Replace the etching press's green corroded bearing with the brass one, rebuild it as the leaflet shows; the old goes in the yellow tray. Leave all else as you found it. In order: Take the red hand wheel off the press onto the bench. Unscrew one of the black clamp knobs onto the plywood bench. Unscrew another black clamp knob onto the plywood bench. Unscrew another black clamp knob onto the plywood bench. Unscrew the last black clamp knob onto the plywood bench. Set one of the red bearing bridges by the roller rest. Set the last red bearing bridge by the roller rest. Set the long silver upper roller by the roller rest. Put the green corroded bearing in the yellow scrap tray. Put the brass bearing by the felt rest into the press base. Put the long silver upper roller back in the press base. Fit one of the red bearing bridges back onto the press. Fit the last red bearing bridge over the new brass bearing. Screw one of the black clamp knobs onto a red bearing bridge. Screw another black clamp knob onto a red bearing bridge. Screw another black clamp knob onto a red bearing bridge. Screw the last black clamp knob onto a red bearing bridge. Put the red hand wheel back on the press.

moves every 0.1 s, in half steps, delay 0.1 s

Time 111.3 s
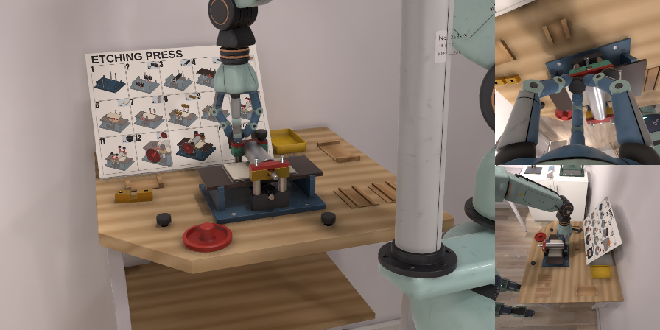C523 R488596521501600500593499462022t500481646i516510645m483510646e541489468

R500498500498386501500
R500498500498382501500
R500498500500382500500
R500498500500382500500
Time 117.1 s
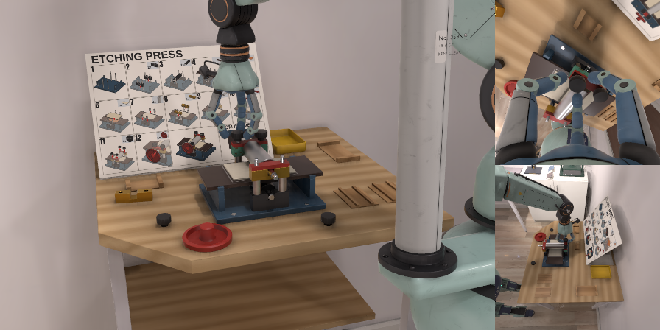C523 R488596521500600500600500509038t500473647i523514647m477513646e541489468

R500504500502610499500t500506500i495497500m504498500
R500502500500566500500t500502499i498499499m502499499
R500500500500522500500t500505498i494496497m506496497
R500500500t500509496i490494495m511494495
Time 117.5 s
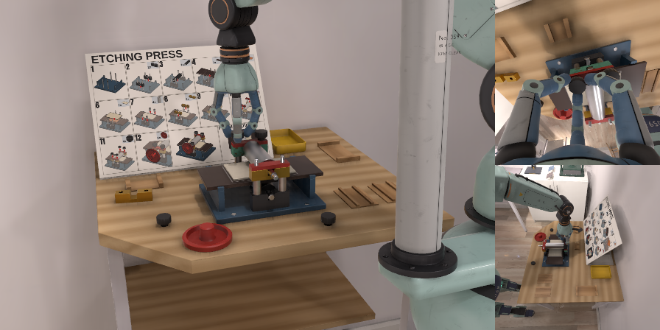C523 R488596521500600500585500448026t500480646i517510646m481511646e541489468

Rt500512495i486492493m514492493
R500500500500492500500
R500498500500450500500m512493494
R500498500500406500500
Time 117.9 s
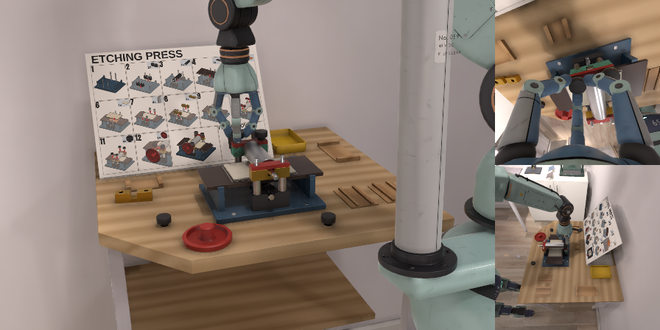C523 R488596521500600500593500462022t500481646i516510646m482510646e541489468

R500498500500386500500i489492494
R500498500500382500500
R500498500498382501500
R502498499498382501500
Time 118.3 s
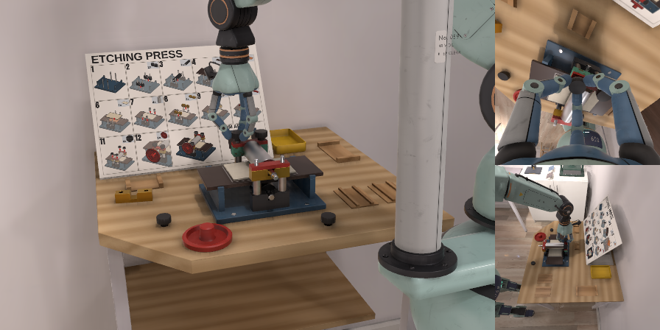C523 R488596521500600500588500547022t500481646i516510646m482509646e541489468

R502498499500382500500
R500498500500380500500
R500498500498382501500
R500498500498382501500
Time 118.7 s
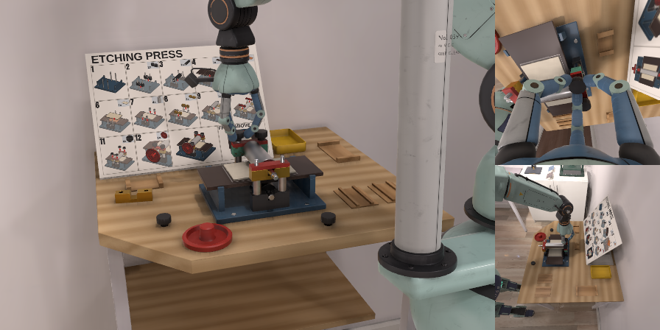C523 R488596521500600500517500598022t500481646i516510646m483509646e541489468

R500498500500384500500
R500498500500382500500i489492494m513495494
R500498500498382501500
R501498502498384501500
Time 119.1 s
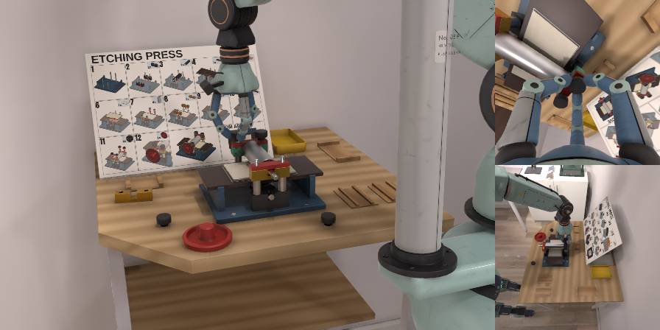C523 R488596520500600500443500582022t500481646i516510646m483510646e541489468

R500498500500382500500
R500498500500382500500
R500498500500382500500
R500498500500382500500
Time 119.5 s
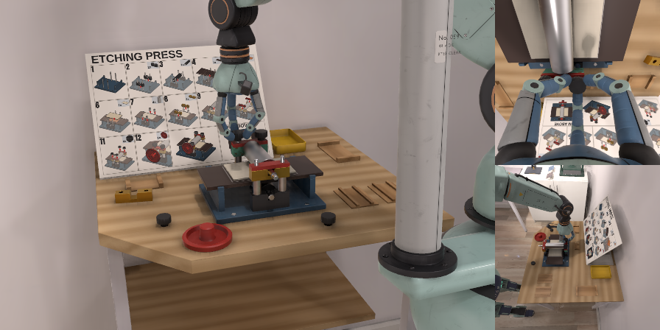C523 R488596521500600500400500507022t500481646i516509646m483510645e541489468

R500498500500382500500
R500498500500382500500
R500498500500382500500
R500498500500382500500
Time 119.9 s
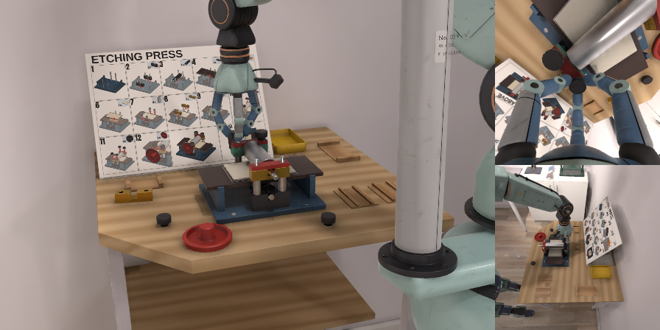C523 R488596521500600500433500426022t500481646i516509646m483510645e541489468

R500498500500382500500
R500498500500384500500t500508497i491494496m509495496
R500498500500382500500t500503499i497498499m503498499
R500498500500390500500t500499500i501500500m499501500
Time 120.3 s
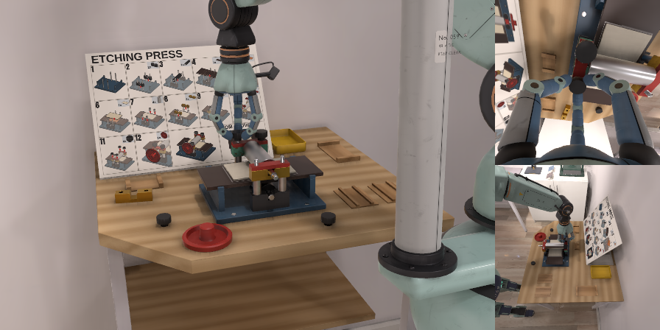C523 R488596521500600500527500404023t500481646i517510646m483510646e541488468

R500500500500430500500t500497500i503501500m498502500
Rt500495500i504502500m496503500
R502500499499496498500t500493500i506503500m495503500
Rt500495500m496502500
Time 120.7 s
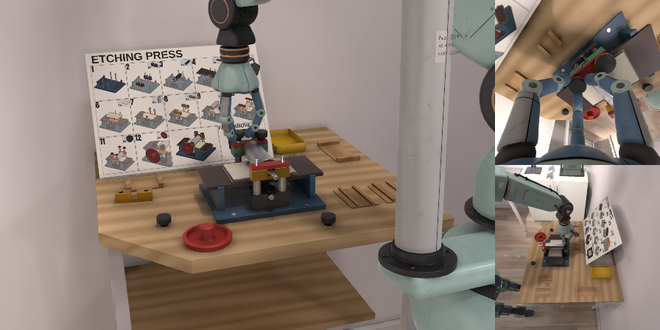C523 R488596521500600500555500417030t500477646i520512646m480512646e541489468

R500500500i503501500
R500500500500510500500
R500496500500552500500
R500494500500594500500
